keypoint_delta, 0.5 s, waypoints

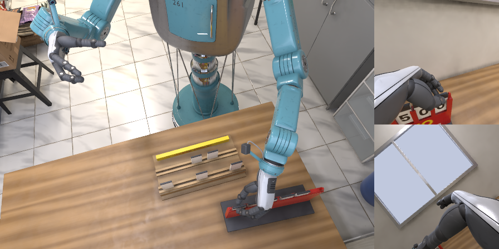R -272 454 428, 96 6 -29, -28 -13 -95, 96, tips 15 -12 123, 21 106 124, 4 106 125. L 96 767 131, -59 79 -17, -24 3 97, 9, tips 15 -35 124, 24 -59 125, 7 -59 125. Base. Camera 940, -7 88 46, 100 8 0

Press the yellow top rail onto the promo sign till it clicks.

R500500500 L495466510497501513504500486t500510500i499491500m500491500 B500500500
